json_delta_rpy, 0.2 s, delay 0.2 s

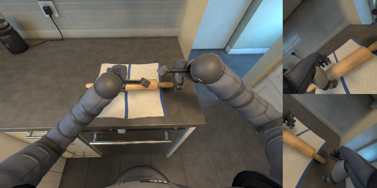R 473 -164 1027, 9 -1 -100, 100 -3 9, 57, tips 15 11 124, 21 83 125, 4 83 125, -12 84 122, -27 85 109. L 507 54 994, 25 -1 -97, -97 3 -25, 59, tips 15 -11 124, 21 -85 125, 4 -86 125, -13 -84 122, -28 -85 109. Base. Camera 123 -5 1437, 58 -3 -81, -5 -100 0

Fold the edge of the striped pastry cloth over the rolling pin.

{"right": {"position": {"x": -11.9, "y": 19.1, "z": -10.1}, "rotation": {"roll": 0.1, "pitch": 1.5, "yaw": 0.0}, "grip": 0.60}, "left": {"position": {"x": -22.1, "y": 26.1, "z": -3.3}, "rotation": {"roll": 0.0, "pitch": 4.1, "yaw": 0.0}, "grip": 0.58, "thumb": {"thumb_x": -0.8, "thumb_y": 16.9, "thumb_z": 1.8}, "index": {"index_x": 0.0, "index_y": -7.0, "index_z": 1.0}, "middle": {"middle_x": 0.0, "middle_y": -2.9, "middle_z": 1.0}}}
